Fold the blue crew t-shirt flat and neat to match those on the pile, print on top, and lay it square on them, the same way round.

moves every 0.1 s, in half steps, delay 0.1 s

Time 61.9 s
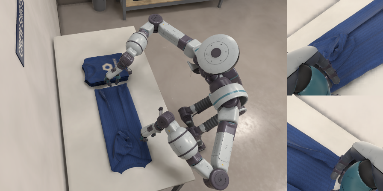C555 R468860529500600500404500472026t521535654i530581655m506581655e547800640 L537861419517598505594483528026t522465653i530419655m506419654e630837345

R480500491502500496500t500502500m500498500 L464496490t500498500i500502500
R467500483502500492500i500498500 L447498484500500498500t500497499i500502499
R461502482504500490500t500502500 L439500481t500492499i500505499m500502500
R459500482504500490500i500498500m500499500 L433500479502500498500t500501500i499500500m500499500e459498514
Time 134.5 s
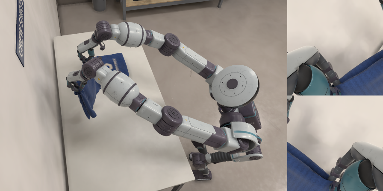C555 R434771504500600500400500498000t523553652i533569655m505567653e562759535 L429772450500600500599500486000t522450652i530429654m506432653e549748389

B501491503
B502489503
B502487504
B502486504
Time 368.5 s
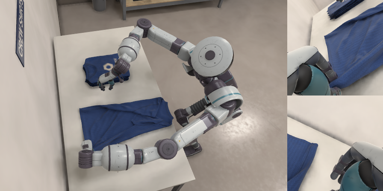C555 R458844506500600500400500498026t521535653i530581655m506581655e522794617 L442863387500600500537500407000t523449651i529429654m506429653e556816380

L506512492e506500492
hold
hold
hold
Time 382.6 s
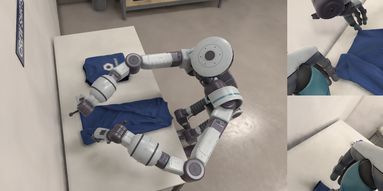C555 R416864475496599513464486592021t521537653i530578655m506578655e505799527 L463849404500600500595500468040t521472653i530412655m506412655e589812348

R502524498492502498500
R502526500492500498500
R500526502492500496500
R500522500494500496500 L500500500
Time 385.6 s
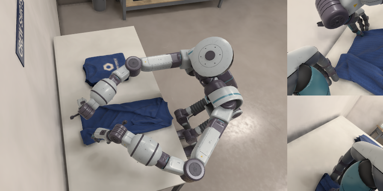C555 R417872474496599515466485593019t522539653i530578655m506578655e505805525 L463849404500600500595500468040t521472653i530412655m506412655e589812348

R500504498t502517495i500489496m500494498
R500502496t502517494i500489496m500494498
R502502494t501512496
hold
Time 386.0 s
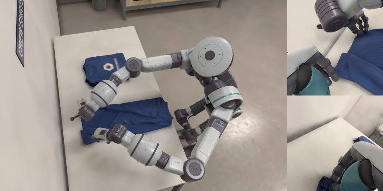C555 R417873474495599516466483592000t523550650i530570652m506572653e506805523 L463849405500600500595500468040t521472653i530412655m506412655e589812348

R502502496t501511496i499492498
R502500496m500497499
R502502494i500491497
R502502496t501512496i500491497
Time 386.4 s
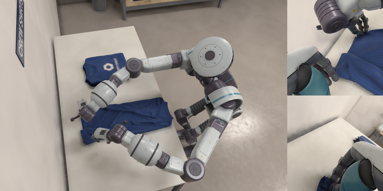C555 R418873473495599516466483592000t523550650i529570653m506571652e506805522 L463849404500600500595500468040t521472653i530412655m506412655e589812348

Rm500497500
R500500500
Rt501513495i500490496
Ri500489497m500497499
hold
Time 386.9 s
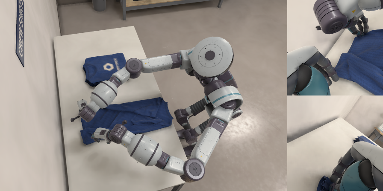C555 R418873472495599516466483592000t523550651i530570653m506570653e506805522 L463849404500600500595500468040t521472653i530412655m506412655e589812348

hold
R500496500t501514495m501496499
R500490500498500500500i499489496
R498484500496500498500t501515495
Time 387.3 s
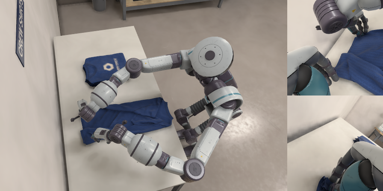C555 R418872472495599516466483592000t523550651i530569654m506569653e506805522 L463849404500600500595500468040t521472653i530412655m506412655e589812348

R498480502494500498500
R498480502494500498500i500488496
R498480500494500498500t501515494m500496498
R498482500t501516494
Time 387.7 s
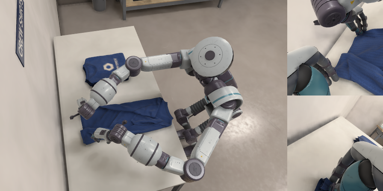C555 R418869472496599512465487593000t522550652i530569654m507569653e505803524 L463849404500600500595500468040t521472653i530412655m506412655e589812348

R498484500496500498500
hold
hold
hold
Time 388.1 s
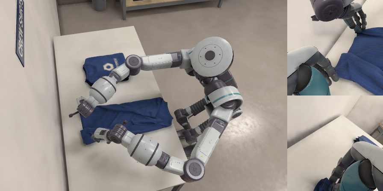C555 R417866472497599510465490593000t522550652i530569654m506568653e505801526 L463849404500600500595500468040t521472653i530412655m506412655e589812348

R500500500
hold
R502498496
R502498490498500500500
R503498484496500498500
R503498482494500498500
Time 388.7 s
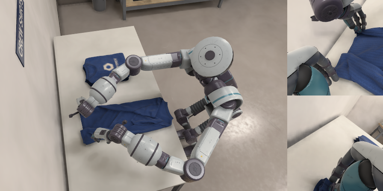C555 R418866471497600509465490593000t522550652i530569654m506568653e505801525 L463849404500600500595500468040t521472653i530412655m506412655e589812348

R503498480494500498500
R501500480494500498500
R503504480494500498500
R503508480
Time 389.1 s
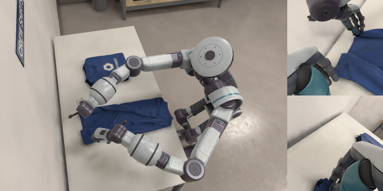C555 R418865467499600505465495594000t522550652i530569654m506568653e506801523 L463849404500600500595500468040t521472653i530412655m506412655e589812348

R503510482496500500500
R501512482494500498500
R501512486
R501510488496500500500
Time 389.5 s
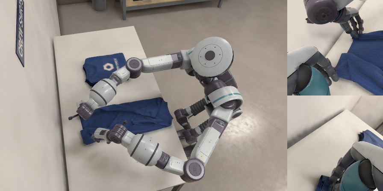C555 R419867463500600502465498594000t522550652i530569654m506568653e507802520 L463849404500600500595500468040t521472653i530412655m506412655e589812348

R500506494
R500502498
hold
hold
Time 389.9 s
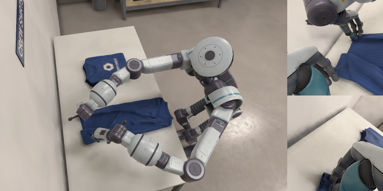C555 R419869461500600500465500594000t522550652i530569654m506568653e507803519 L463849404500600500595500468040t521472653i530412655m506412655e589812348

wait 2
R500504502
R500510502
R502514502
R502514500
R502508498t501511496i500491496m500498499
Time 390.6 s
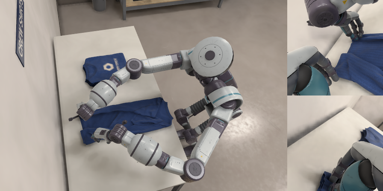C555 R419871462500600500465500594000t522550652i530569654m506568653e507804520 L463849404500600500595500468040t521472653i530412655m506412655e589812348

R502504496t500501500i500498499m500502501
R504500494t499493501i500504500m499506501
R504500492t499492502m499504502
R502500492t499489502i500507501m500506501
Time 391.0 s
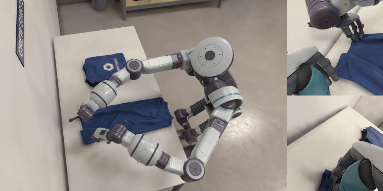C555 R419872461500600500465500594002t522548652i530570654m506571654e507805519 L463849404500600500595500468040t521472653i530412655m506412655e589812348

R502502492t500496501i500503501m500502501
R502502494t500496500i500504500m500504500
R502500494t500500499i499500500m500501500
R502500494t500497500i500503500m500504500
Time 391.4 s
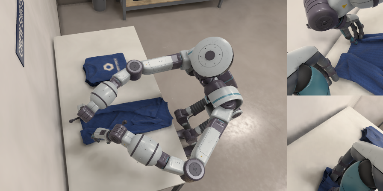C555 R420872459500600500465500594016t521540654i530576655m506576655e507805517 L463849404500600500595500468040t521472653i530412655m506412655e589812348

R502500492t500494500i500506500m500508500
R505498486t500494500i500506500m500509499
R507496480m500507499
R507494478t500498500m500501500
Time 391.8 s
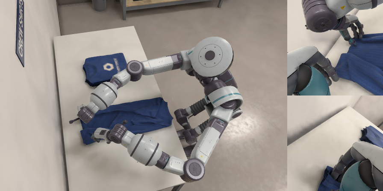C555 R420872457500600500465500594028t521535653i530582655m506584654e508805516 L463849404500600500595500468040t521472653i530412655m506412655e589812348

R507492480i500501500m500498501
R505480486500496500500
R504466492500494500500t500499500
R502456498500492500500
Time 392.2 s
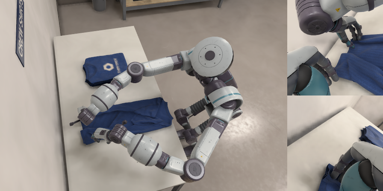C555 R422869453500600500464500593031t521533653i530584655m506584655e509804512 L463849404500600500595500468040t521472653i530412655m506412655e589812348

R502456500500490498500
R502462502500486498500
R504472504500480500500t500499500i500501500m500501500
R504478510500474500500
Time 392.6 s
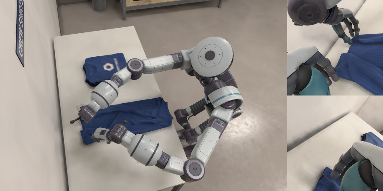C555 R422861453500600500457500590031t521532653i530584655m506584655e508799516 L463849404500600500595500468040t521472653i530412655m506412655e589812348

R507480518500470500500
R509482524498466498500
R511482528498466498500t500499500i500501500
R513484533498464500500
